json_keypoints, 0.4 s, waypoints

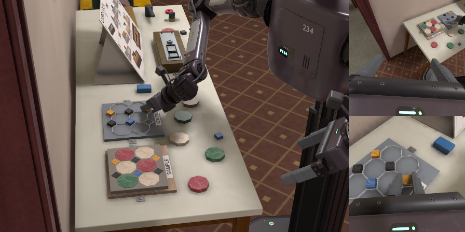R 371 -423 887, 26 -72 -64, -94 -34 0, 21. L 496 370 1249, 37 -64 -68, -86 -51 1, 110. Base. Camera 1148 917 1920, -46 -68 -57, -83 55 0
{"right": {"points": [339.3, -336.4, 963.7, 389.7, -416.2, 887.0, 351.6, -430.1, 887.0]}, "left": {"points": [451.4, 446.7, 1329.8, 440.2, 337.0, 1249.4, 551.6, 403.9, 1247.7]}, "base": [0.0, 0.0, 0.000]}

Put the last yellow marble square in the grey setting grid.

{"right": {"points": [339.3, -336.8, 960.3, 396.8, -414.0, 883.4, 344.5, -432.9, 883.4]}, "left": {"points": [451.1, 446.5, 1329.9, 440.0, 336.8, 1249.5, 551.4, 403.7, 1247.9]}, "base": [0.2, 0.5, 0.000]}
